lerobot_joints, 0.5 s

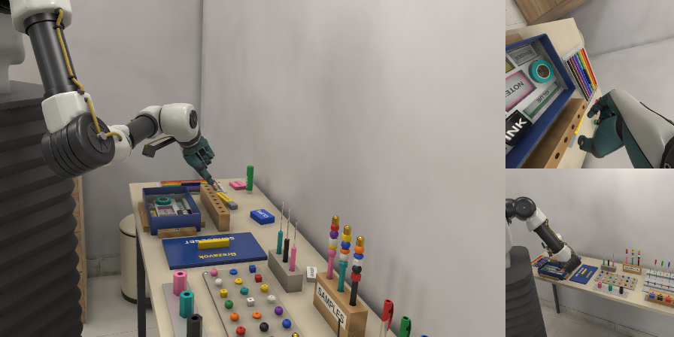R joints -21 30 118 21 -50 -42, 376 -353 86, 33 -43 -84, 71 70 -8, 22, tips 15 21 124, 16 72 125, 6 43 74, -10 40 66, -21 39 60. Torso joints 433. Base. Camera -676 -973 494, 87 40 -29, 43 -90 5
{"j1.pos": -20.9, "j2.pos": 29.8, "j3.pos": 118.2, "j4.pos": 21.0, "j5.pos": -50.2, "j6.pos": -41.6, "grip.pos": 22, "thumb_x.pos": 14.8, "thumb_y.pos": 21.2, "thumb_z.pos": 124.1, "index_x.pos": 15.5, "index_y.pos": 72.4, "index_z.pos": 125.1, "middle_x.pos": 6.3, "middle_y.pos": 43.2, "middle_z.pos": 73.7, "ring_x.pos": -10.1, "ring_y.pos": 40.2, "ring_z.pos": 65.8, "little_x.pos": -21.1, "little_y.pos": 39.1, "little_z.pos": 59.7, "t1.pos": 433.2, "forward.pos": 0.0, "left.pos": 0.0, "turn_left.pos": 0.0}

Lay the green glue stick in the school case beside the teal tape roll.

{"j1.pos": -1.6, "j2.pos": 19.7, "j3.pos": 97.2, "j4.pos": 18.7, "j5.pos": -37.8, "j6.pos": -61.0, "grip.pos": 23, "thumb_x.pos": 14.8, "thumb_y.pos": 20.7, "thumb_z.pos": 124.1, "index_x.pos": 15.4, "index_y.pos": 72.8, "index_z.pos": 125.0, "middle_x.pos": 6.3, "middle_y.pos": 44.0, "middle_z.pos": 73.3, "ring_x.pos": -10.2, "ring_y.pos": 40.2, "ring_z.pos": 65.8, "little_x.pos": -21.1, "little_y.pos": 39.3, "little_z.pos": 59.5, "t1.pos": 433.2, "forward.pos": 0.0, "left.pos": 0.2, "turn_left.pos": 0.0}
